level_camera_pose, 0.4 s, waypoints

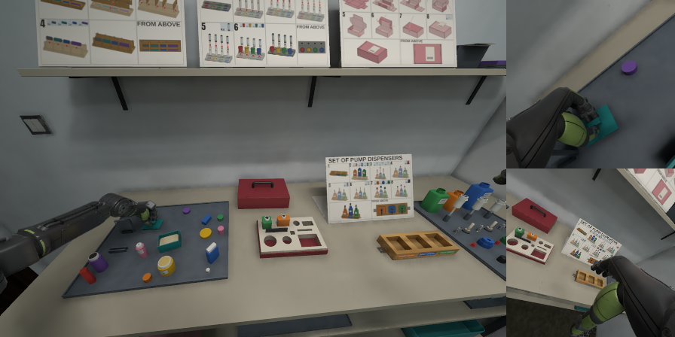R 383 143 159, 0 100 -1, 17 1 99, 96, tips 15 -12 123, 21 106 124, 4 106 125, -13 107 122, -28 104 102. L -444 573 520, 1 100 0, 8 0 -100, 7, tips 15 -35 124, 24 -58 125, 6 -58 125, -10 -40 62, -21 -40 56. Base. Head 10 30. Camera 607, 0 50 86, 100 0 0
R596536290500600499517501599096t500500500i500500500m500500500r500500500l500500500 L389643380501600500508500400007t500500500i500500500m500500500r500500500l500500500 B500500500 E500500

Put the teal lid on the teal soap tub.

L389642380501600500508500400000t501488496i499507498m500507497r500500496l500499497
